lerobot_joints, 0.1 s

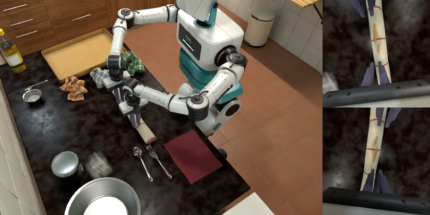R joints 95 13 -100 75 -84 82 -34, 518 -42 821, 1 0 -100, 100 9 1, 15. L joints 91 29 -97 88 92 -84 -27, 502 131 812, 0 0 -100, -100 -8 0, 16. Torso joints 274. Base. Camera 755 910 1897, -29 -57 -77, -89 45 0
{"right_j1.pos": 94.5, "right_j2.pos": 13.2, "right_j3.pos": -100.5, "right_j4.pos": 75.3, "right_j5.pos": -83.7, "right_j6.pos": 81.8, "right_j7.pos": -33.7, "right_grip.pos": 12, "left_j1.pos": 91.3, "left_j2.pos": 29.2, "left_j3.pos": -96.9, "left_j4.pos": 87.7, "left_j5.pos": 91.6, "left_j6.pos": -83.9, "left_j7.pos": -27.2, "left_grip.pos": 12, "t1.pos": 273.7, "forward.pos": 0.0, "left.pos": 0.0, "turn_left.pos": 0.0}

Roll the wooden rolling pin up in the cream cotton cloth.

{"right_j1.pos": 95.1, "right_j2.pos": 14.1, "right_j3.pos": -100.3, "right_j4.pos": 77.6, "right_j5.pos": -83.6, "right_j6.pos": 82.0, "right_j7.pos": -32.3, "right_grip.pos": 12, "left_j1.pos": 91.1, "left_j2.pos": 29.3, "left_j3.pos": -97.0, "left_j4.pos": 87.8, "left_j5.pos": 91.3, "left_j6.pos": -83.6, "left_j7.pos": -27.1, "left_grip.pos": 12, "t1.pos": 273.5, "forward.pos": -0.1, "left.pos": 0.0, "turn_left.pos": 0.0}
